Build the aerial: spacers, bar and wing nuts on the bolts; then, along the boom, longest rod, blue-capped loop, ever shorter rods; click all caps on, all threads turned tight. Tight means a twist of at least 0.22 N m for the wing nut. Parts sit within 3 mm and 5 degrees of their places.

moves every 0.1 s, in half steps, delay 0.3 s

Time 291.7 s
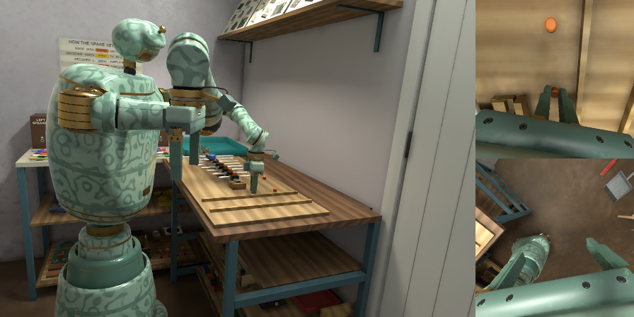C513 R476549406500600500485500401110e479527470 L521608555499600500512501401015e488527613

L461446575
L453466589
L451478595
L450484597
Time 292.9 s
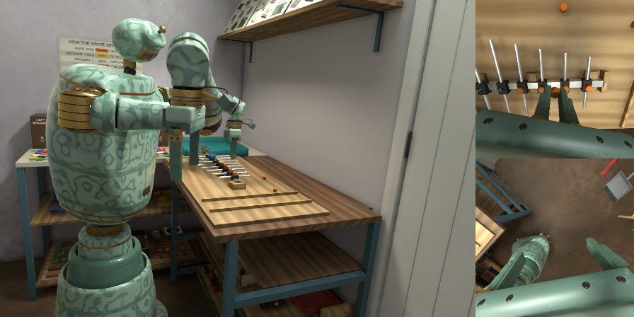C513 R476549406500600500485500401110e479527470 L498584601500600499512499401015e444524649

L467522564
L475520548
L482514532
L489506517
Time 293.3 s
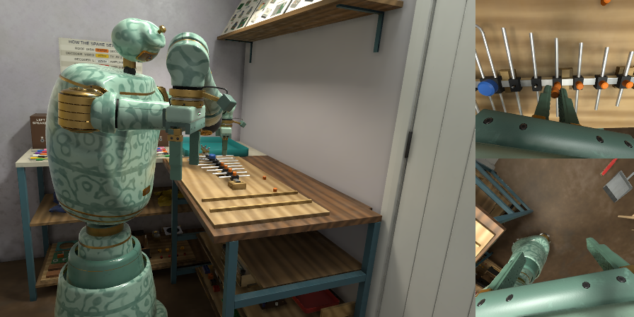C513 R476549406500600500485500401110e479527470 L488586619500600499512499401015e424532652

hold
hold
hold
L498502499
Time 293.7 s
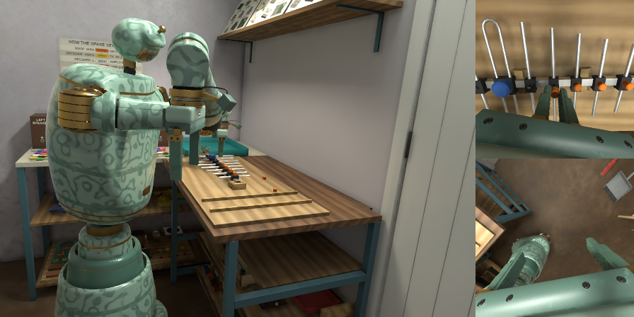C513 R476549406500600500485500401110e479527470 L484589626500600500512500401015e416534652

L496506499
L496508499
L496508500
L494510500
L494510498
